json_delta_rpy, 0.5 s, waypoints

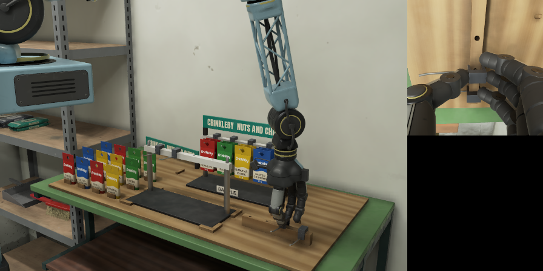R 677 -205 79, 7 2 -100, 95 29 7, 23, tips 0 -20 175, 30 15 176, 0 26 179, -30 15 176. Camera -186 -925 614, 60 75 -26, 78 -62 0

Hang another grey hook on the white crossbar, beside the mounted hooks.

{"arm": {"position": {"x": -76.2, "y": 129.2, "z": 129.0}, "rotation": {"roll": 0.0, "pitch": 0.1, "yaw": -0.4}, "grip": 0.05, "thumb": {"thumb_x": 0.0, "thumb_y": 7.3, "thumb_z": -2.5}, "index": {"index_x": 0.0, "index_y": 0.5, "index_z": 0.0}, "middle": {"middle_x": 0.0, "middle_y": -12.3, "middle_z": -3.4}, "ring": {"ring_x": 0.0, "ring_y": -0.1, "ring_z": 0.0}}}
